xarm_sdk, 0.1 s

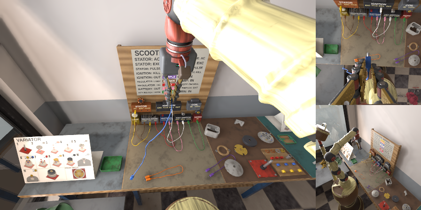R 392 22 591, 16 -3 -99, -13 -99 1, 11. Base. Camera 55 169 863, 73 -21 -65, -27 -96 0
arm.set_servo_cartesian([391.8, 22.3, 590.9, 179.4, -9.6, -7.5])
arm.set_gripper_position(72)
base.move(0.0, 0.0, 0.0)

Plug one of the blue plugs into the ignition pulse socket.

arm.set_servo_cartesian([391.8, 22.5, 590.9, 179.4, -9.6, -7.5])
arm.set_gripper_position(2)
